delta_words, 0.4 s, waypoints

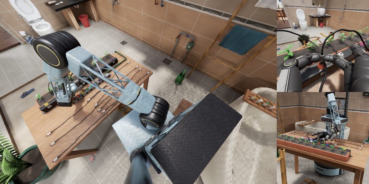R -625 724 525, -30 32 90, 95 0 32, 6, tips 0 -18 158, 30 95 176, 0 11 159, -30 94 176. Base. Camera 830, 0 87 49, 100 0 0

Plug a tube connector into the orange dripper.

R right 1 down 2 tipaway 0 close 6t500523485i500500500m500465468r500501500 B500500500
